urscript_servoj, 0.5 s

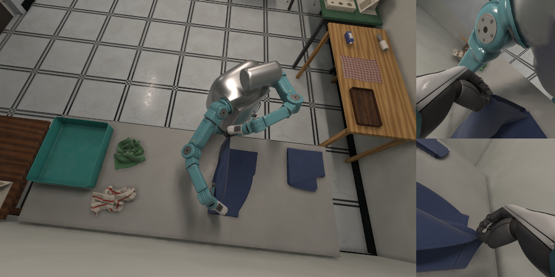R joints 46 67 -12 70 81 -76 -31, 521 -564 966, 0 -1 -100, 96 29 0, 0, tips 17 44 122, 28 54 124, 4 58 124. L joints 119 -23 -83 74 131 -60 -37, 225 -261 1105, -5 -5 -100, 63 77 -6, 0, tips 13 -44 121, 21 -53 124, 5 -56 125. Torso joints 273. Base. Camera 481 -713 2195, -27 28 -92, 61 79 6
servoj([0.7980, 1.1674, -0.2029, 1.2231, 1.4089, -1.3262, -0.5416]) # right
rq_move(255) # right
set_thumb([0.017, 0.044, 0.122]) # right
set_index([0.028, 0.054, 0.124]) # right
set_middle([0.004, 0.058, 0.124]) # right
servoj([2.0710, -0.3989, -1.4523, 1.2880, 2.2876, -1.0444, -0.6382]) # left
rq_move(255) # left
set_thumb([0.013, -0.044, 0.121]) # left
set_index([0.021, -0.053, 0.124]) # left
set_middle([0.005, -0.056, 0.125]) # left
set_torso([0.273])
set_base([0.000, 0.000, 0.0000])

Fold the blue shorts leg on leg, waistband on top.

servoj([0.7480, 1.1947, -0.1707, 1.2253, 1.4440, -1.3104, -0.5641]) # right
set_thumb([0.019, 0.068, 0.110]) # right
set_index([0.020, 0.038, 0.117]) # right
set_middle([0.004, 0.049, 0.120]) # right
servoj([2.0068, -0.3748, -1.4970, 1.3553, 2.3741, -0.8710, -0.7212]) # left
set_thumb([0.019, -0.066, 0.110]) # left
set_index([0.020, -0.036, 0.116]) # left
set_middle([0.005, -0.045, 0.120]) # left
